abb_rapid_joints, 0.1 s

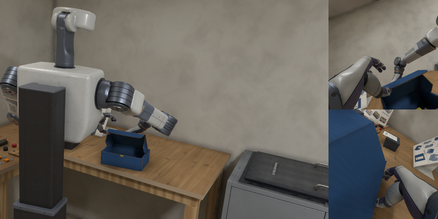R joints 57 28 -66 58 100 -72 -62, 581 -140 905, -21 1 -98, 13 99 -2, 66, tips 15 6 125, 24 87 126, 6 87 125, -10 40 66, -21 39 59. L joints 47 26 -103 124 -57 -77 105, 420 -78 1072, 71 -50 -49, -53 8 -84, 55, tips 14 -11 125, 24 -81 126, 6 -81 126, -10 -40 66, -21 -39 59. Torso joints 820. Base. Camera -1173 -608 1630, 95 16 -26, 19 -98 10
T_ROB_R: MoveAbsJ [56.7,28.1,-66.0,58.0,99.6,-71.6,-62.0], vmax, fine, tool0;
T_ROB_R: g_MoveTo 65.9;
T_ROB_R: Set_thumb [15.0,6.4,125.1];
T_ROB_R: Set_index [23.6,87.2,125.5];
T_ROB_R: Set_middle [6.4,87.4,124.9];
T_ROB_R: Set_ring [-9.5,40.5,65.5];
T_ROB_R: Set_little [-21.1,39.5,59.1];
T_ROB_L: MoveAbsJ [46.9,25.6,-102.8,123.9,-56.9,-77.2,105.5], vmax, fine, tool0;
T_ROB_L: g_MoveTo 54.9;
T_ROB_L: Set_thumb [14.4,-11.4,124.5];
T_ROB_L: Set_index [24.1,-81.1,126.0];
T_ROB_L: Set_middle [6.1,-81.5,125.7];
T_ROB_L: Set_ring [-9.7,-40.2,65.9];
T_ROB_L: Set_little [-21.3,-39.0,59.5];
Set_torso [820.1];
Set_base [0.0,0.0,0.0];

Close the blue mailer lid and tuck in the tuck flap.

T_ROB_R: MoveAbsJ [56.6,28.2,-66.0,58.1,99.6,-71.5,-62.0], vmax, fine, tool0;
T_ROB_R: g_MoveTo 66.2;
T_ROB_R: Set_thumb [16.2,6.2,125.2];
T_ROB_R: Set_index [23.8,87.2,125.6];
T_ROB_R: Set_middle [6.3,87.2,125.0];
T_ROB_R: Set_ring [-9.5,40.5,65.7];
T_ROB_R: Set_little [-20.7,39.5,58.7];
T_ROB_L: MoveAbsJ [47.6,15.4,-94.3,124.7,-37.6,-89.8,88.6], vmax, fine, tool0;
T_ROB_L: g_MoveTo 54.8;
T_ROB_L: Set_thumb [14.5,-11.3,124.5];
T_ROB_L: Set_index [24.1,-81.3,126.0];
T_ROB_L: Set_little [-21.2,-38.8,59.7];
Set_base [-0.1,0.0,0.0];
